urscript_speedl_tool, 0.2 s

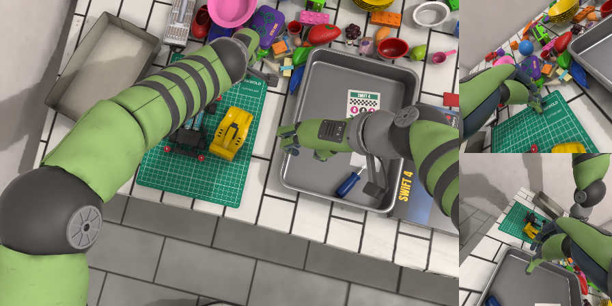R 146 811 177, 0 100 1, -94 0 34, 36, tips 15 16 147, 23 66 144, 6 67 144. L 27 911 375, -2 100 -7, -29 -7 -95, 5, tips 15 -31 146, 23 -50 143, 7 -51 143. Camera 1480, 0 98 21, 100 0 0

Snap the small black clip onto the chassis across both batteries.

speedl(in_tool([0.000, 0.000, 0.000, 0.00, 0.00, 0.00]), a=5) # right
rq_move(178) # right
set_thumb([0.000, 0.000, 0.000]) # right
set_index([0.000, 0.000, 0.000]) # right
set_middle([0.000, 0.000, 0.000]) # right
speedl(in_tool([0.000, -0.001, -0.038, 0.00, 0.00, 0.00]), a=5) # left
rq_move(252) # left
set_thumb([0.004, -0.005, 0.000]) # left
set_index([0.000, 0.000, 0.000]) # left
set_middle([0.000, 0.000, 0.000]) # left
